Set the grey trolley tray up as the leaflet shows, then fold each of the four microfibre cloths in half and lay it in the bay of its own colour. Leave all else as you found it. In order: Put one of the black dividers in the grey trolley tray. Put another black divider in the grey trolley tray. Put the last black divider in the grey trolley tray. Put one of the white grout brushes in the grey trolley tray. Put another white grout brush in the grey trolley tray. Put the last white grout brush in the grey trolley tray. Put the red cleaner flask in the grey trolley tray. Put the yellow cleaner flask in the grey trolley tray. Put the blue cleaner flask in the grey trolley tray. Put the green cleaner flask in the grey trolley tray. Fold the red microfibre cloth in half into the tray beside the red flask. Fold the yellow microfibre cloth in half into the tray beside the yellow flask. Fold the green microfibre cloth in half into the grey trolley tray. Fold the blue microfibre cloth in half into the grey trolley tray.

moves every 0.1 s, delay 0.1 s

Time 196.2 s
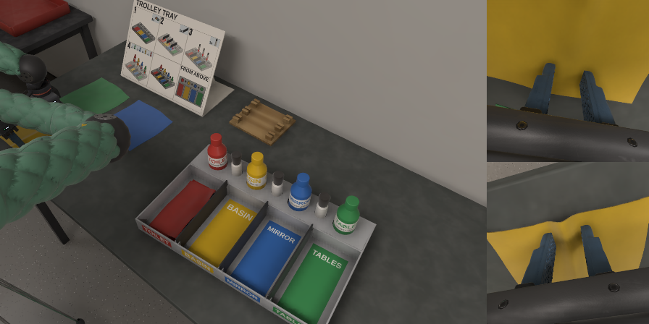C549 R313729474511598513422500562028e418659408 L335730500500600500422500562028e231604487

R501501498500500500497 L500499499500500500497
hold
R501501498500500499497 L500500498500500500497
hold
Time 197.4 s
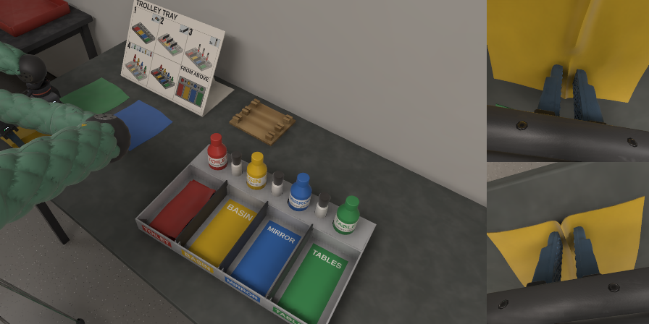C549 R313729474511598514422500562012e418659408 L335730500500600499422501562012e231604487

R501501498500500500497 L500499499501500500497
hold
R500501498500500500497 L500500499500500500497
hold
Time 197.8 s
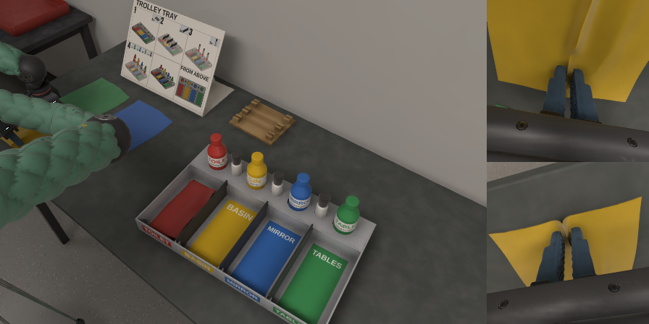C549 R313729474511598514421500562004e419659408 L335730500500600500422500562003e231604487

R500501498500500499497
hold
hold
hold
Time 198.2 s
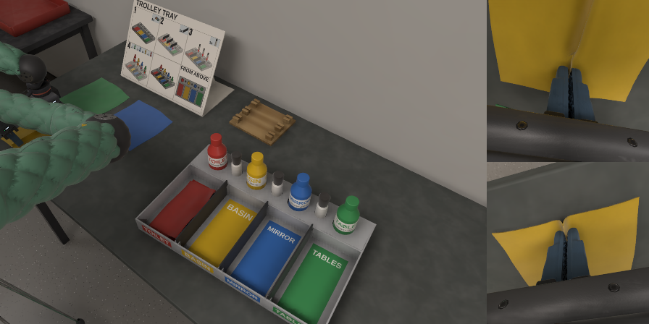C549 R313729474512598514421500562002e418659408 L335730500500600499422501562003e231604487

hold
R500498499500500500506 L500496499
R500494499 L500493499
R500489498 L500489499
R500485498 L500486498
R501484498 L500484497
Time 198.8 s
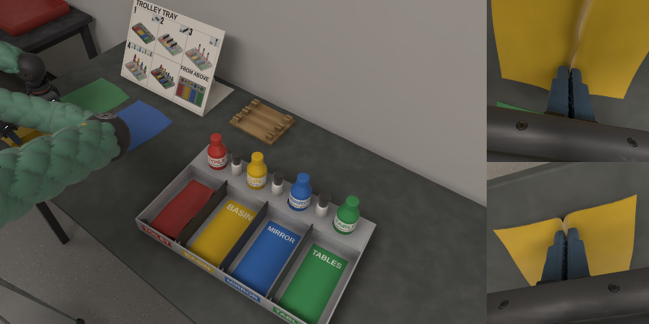C549 R313727474512598514421500562002e419658408 L335727500500600499422500562003e229603486

R501483499e498492504 L500483498
R500480499e498490505 L500480499
R499475499e498489506 L501476499
R500474498e499491505 L501474498
